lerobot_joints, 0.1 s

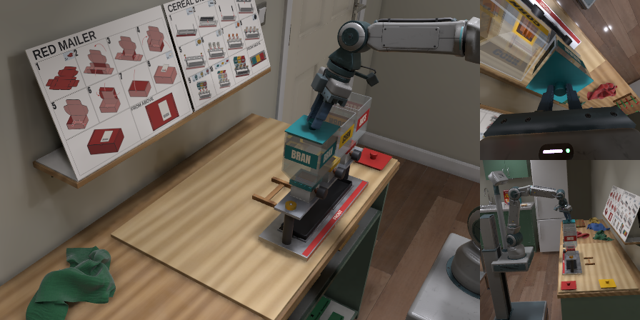R joints 25 4 26 98 14 65 130, 525 54 365, 23 25 -94, -72 69 1, 24. Torso joints 481. Base. Camera 52 1110 967, 46 -71 -54, -82 -56 4
{"j1.pos": 25.0, "j2.pos": 4.2, "j3.pos": 26.3, "j4.pos": 97.8, "j5.pos": 13.8, "j6.pos": 65.0, "j7.pos": 130.4, "grip.pos": 22, "t1.pos": 481.4, "forward.pos": 0.0, "left.pos": 0.0, "turn_left.pos": 0.0}

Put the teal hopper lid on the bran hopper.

{"j1.pos": 25.0, "j2.pos": 4.3, "j3.pos": 26.2, "j4.pos": 98.5, "j5.pos": 13.8, "j6.pos": 64.2, "j7.pos": 130.3, "grip.pos": 14, "t1.pos": 481.4, "forward.pos": -0.1, "left.pos": 0.0, "turn_left.pos": 0.0}
